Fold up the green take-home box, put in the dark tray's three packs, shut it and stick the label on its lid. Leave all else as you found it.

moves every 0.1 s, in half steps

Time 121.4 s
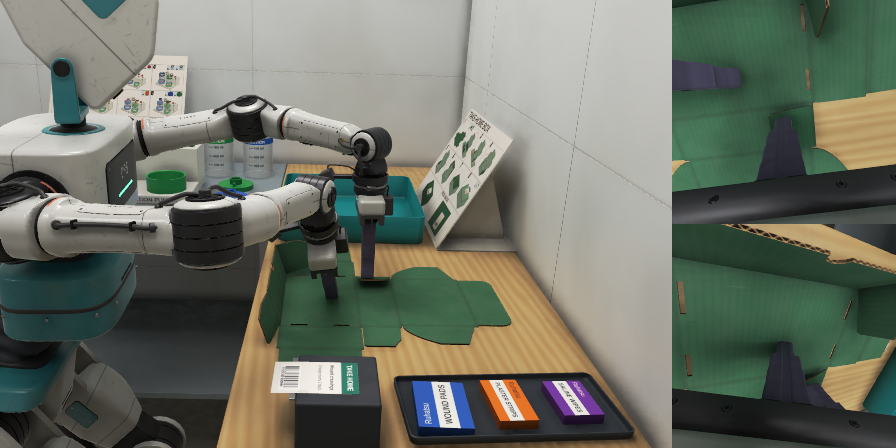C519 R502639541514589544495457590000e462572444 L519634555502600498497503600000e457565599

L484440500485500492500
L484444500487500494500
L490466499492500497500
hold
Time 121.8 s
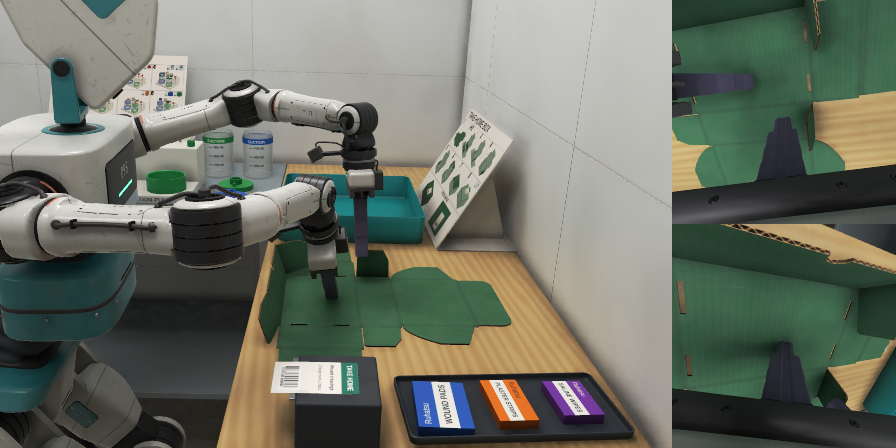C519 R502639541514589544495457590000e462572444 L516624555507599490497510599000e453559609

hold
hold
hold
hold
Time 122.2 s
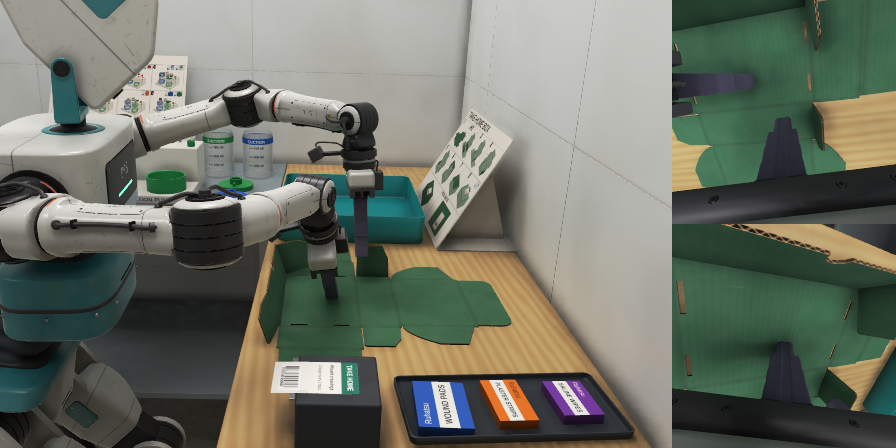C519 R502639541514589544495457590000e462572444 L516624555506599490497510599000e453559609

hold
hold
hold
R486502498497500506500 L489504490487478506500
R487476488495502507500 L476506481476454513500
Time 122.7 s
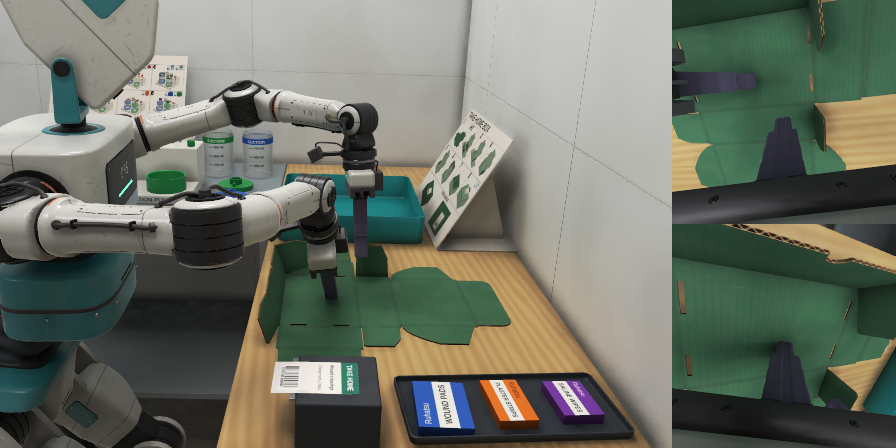C519 R501639541513589543495457590000e462572444 L515625554505599487491514599000e453560610

R491448462493510509500 L471506478472446514500
R492432436492518511500 L471504474472448514540e486506545
R476438426490520513500 L473506472473448519540e487506537
R457448428486520514500 L473508472477448521540
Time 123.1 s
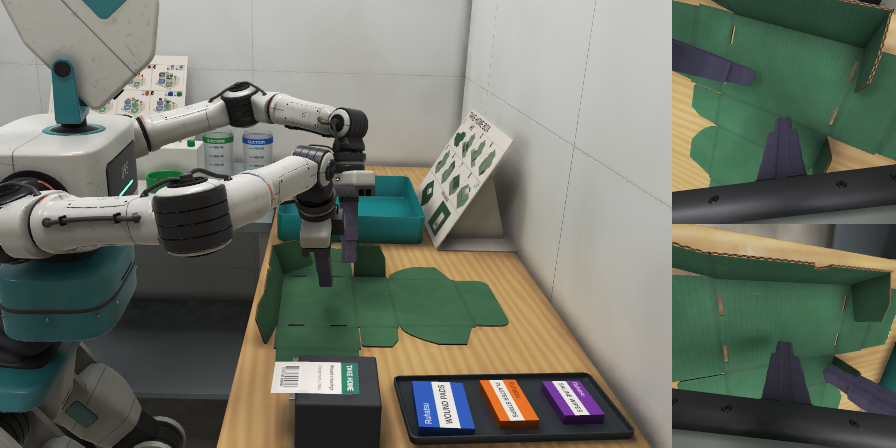C519 R498627529510593537509463592000e458565437 L509626549503595468451529582000e450562619

R443454430484518514500 L473512472480448526540
R435460431484518514500 L474512470482448528540
R430466432484520514500 L474514470482448530529
R426472434484522514500e464468465 L474516468482450530500
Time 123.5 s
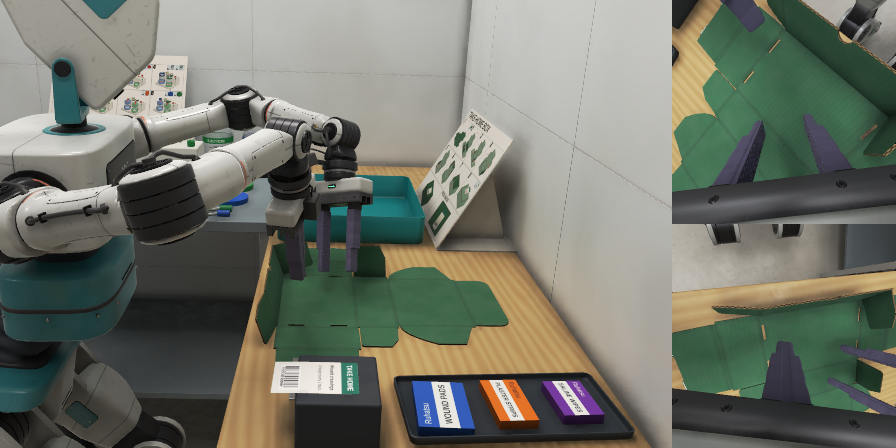C519 R484618514506597525526475593000e451558428 L503628542499589455418525551056e449564624

R419486441486524514500 L474514468482450530500
R418504447486528512500 L476514469484450530500
R433536459490530511500 L478516471484450528500e492504517
R458562470495530509500 L479520473484454526500e489502519
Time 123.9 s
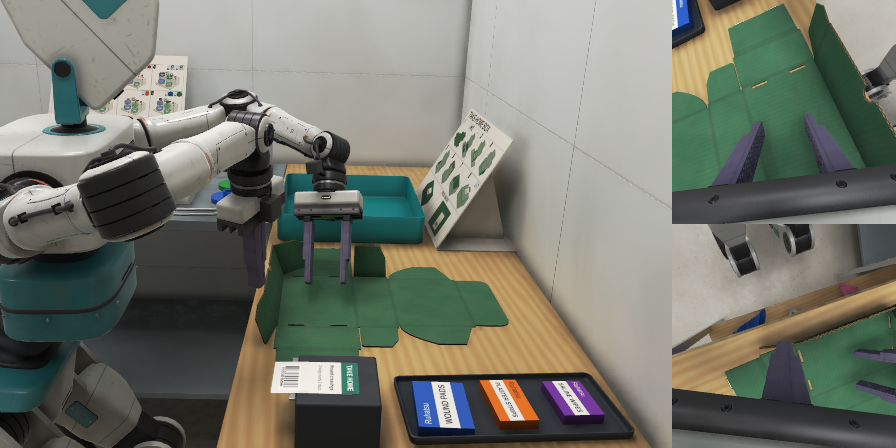C519 R468619502502599516546485587000e444555421 L498632535499583444401509514056e447567627

R490574481497526508500 L486530482490470517500
R520576489497524506500 L493544491495486509500
R543566496499522504500 L498546498497494504500
R561552500499520504500e520516515 L500540500
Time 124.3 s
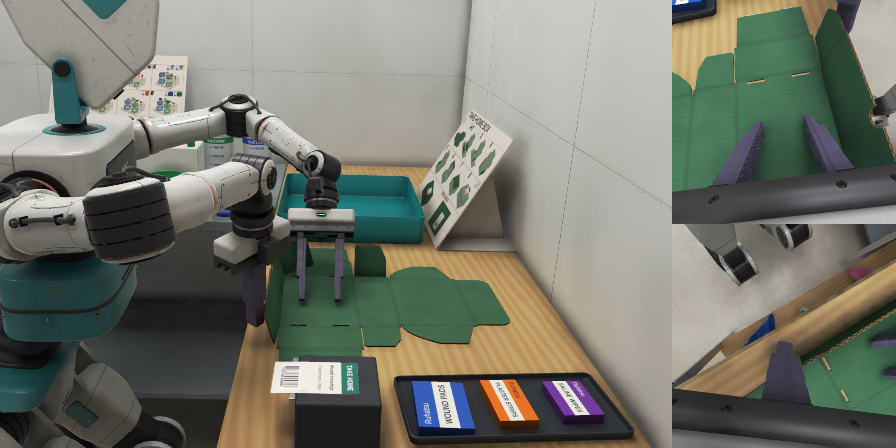C519 R471634500500599514563489577000e445561420 L496638533501579439400500498056e447570629

R572530504499522504500e525506527 L500534500
R577526510499524506500
R571530528497528506500
R558518550499532504500
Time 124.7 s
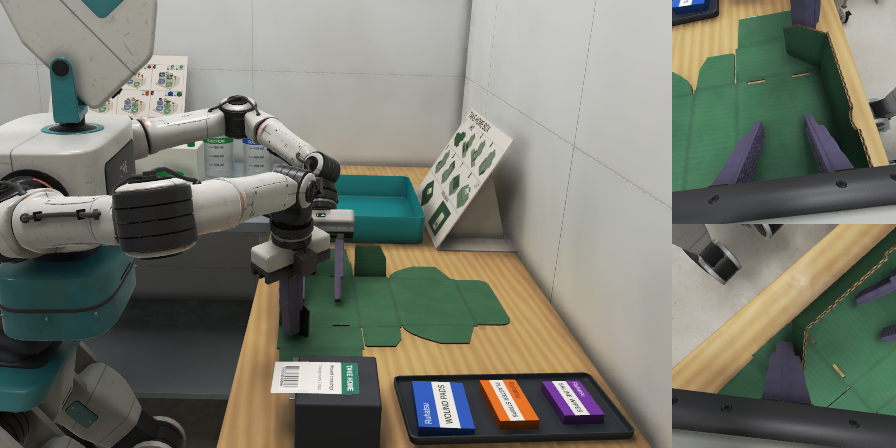C519 R486639503499599514576492565000e452562428 L496638533502579438400500498056e447570630

R533500569500534502500
R510498576499534504500
R480498574501532504500 L500534500
R462500561502530502500e509478540
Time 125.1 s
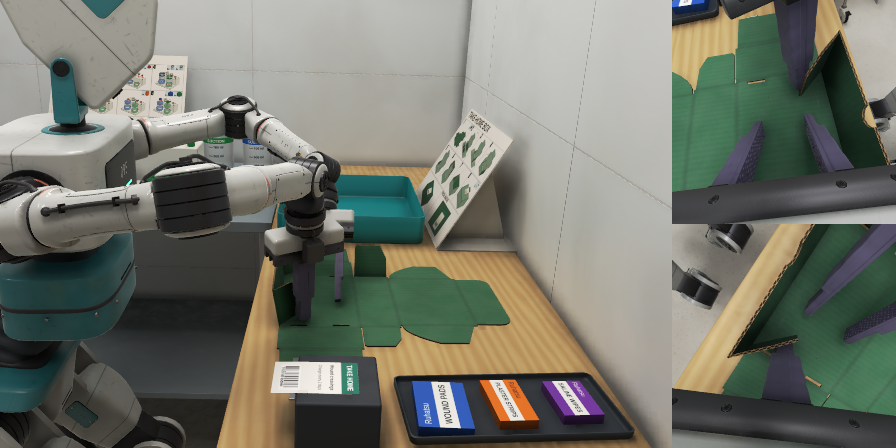C519 R487638518499599513590495543000e458561441 L496638533502579438400500498056e447570629

R471500534502520502500
R495500507
R533492482498502502500
R564482462494502501500
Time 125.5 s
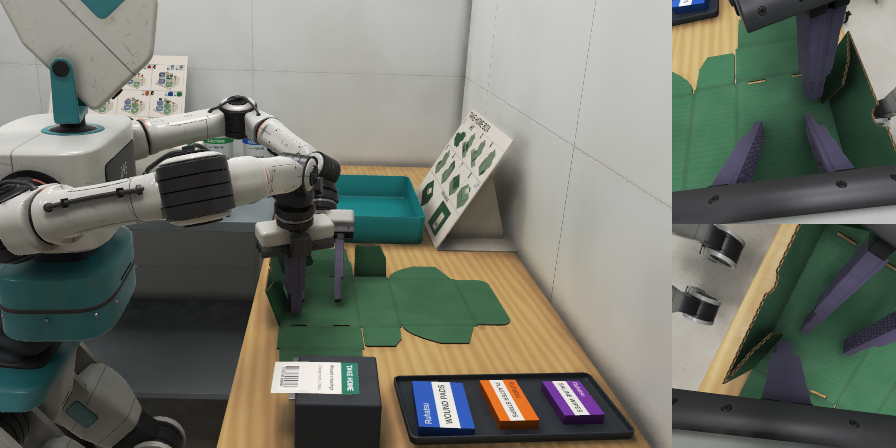C519 R486637521500599513594496535000e459559444 L496638533502579438400500498056e447571630

R573484451494508501500
R572494443494514501500
R571502439492518501500
R569504437492522501500
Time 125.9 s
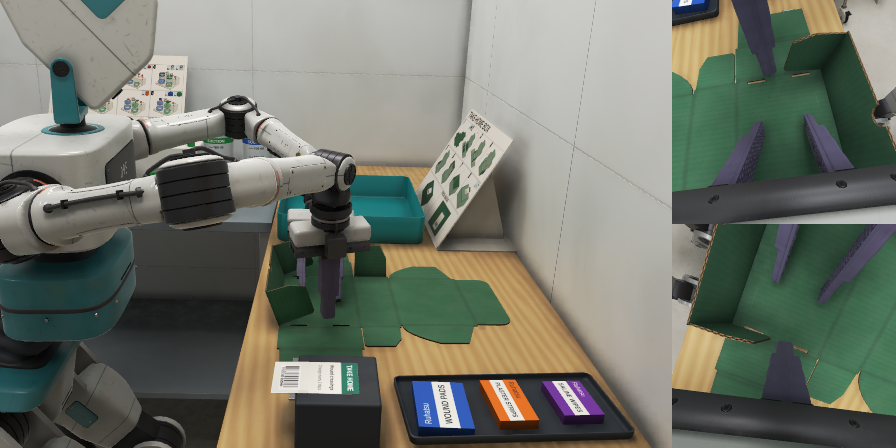C519 R502635509500600508597498526000e459560443 L496638533502579438400500498056e447571630

R567506436492524501500
R567506434492526501500
R567506436492524501500
R562506442492522499500
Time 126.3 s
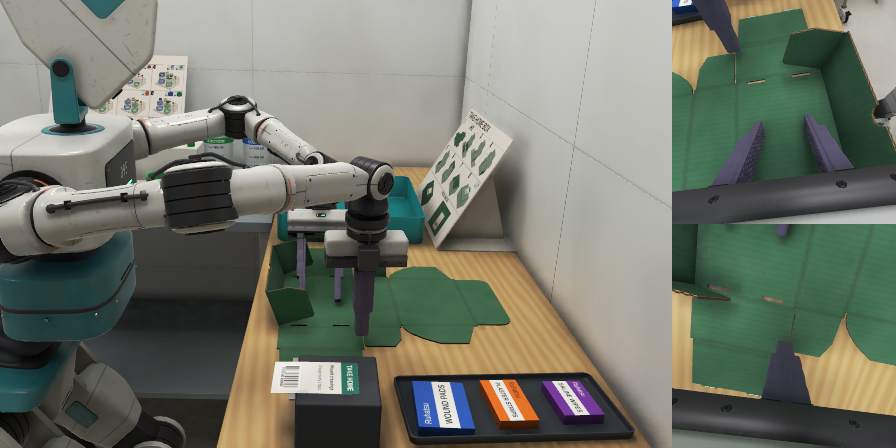C519 R516635495499600502600500508000e460562445 L496638533502579438400500498056e447571630

R539506463494514499500
hold
R504502499
R504502501
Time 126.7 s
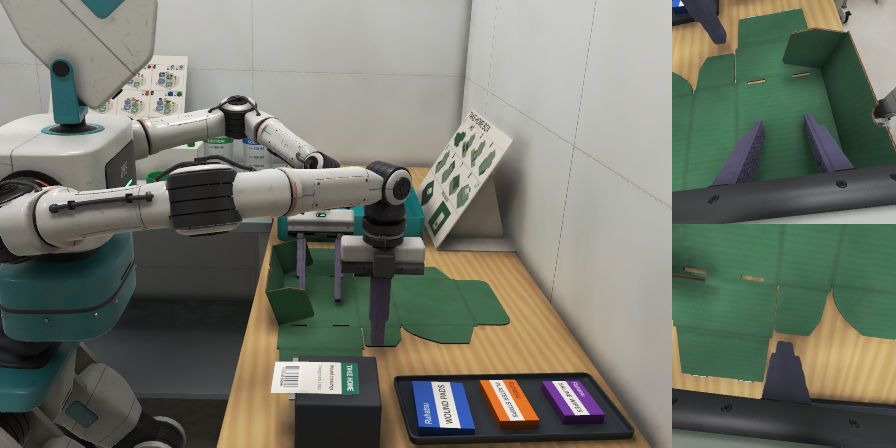C519 R520636491500600500600500501000e461563446 L496638533502579438400500498056e447571630

R504506501
R506524503500498500500
R505542507500496500500
R504532515e505508511
